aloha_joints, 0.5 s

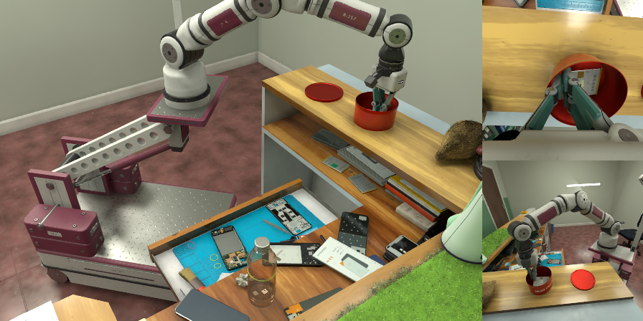R joints 25 51 23 59 -18 73 -53, 932 -161 339, -1 1 -100, -74 67 1, 1. Torso joints 385. Camera 786 -1296 980, -19 78 -60, 98 22 -2
[0.433, 0.895, 0.399, 1.028, -0.312, 1.281, -0.919, 0.00, 0.385]

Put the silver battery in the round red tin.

[0.433, 0.881, 0.400, 1.033, -0.308, 1.290, -0.916, 0.11, 0.384]
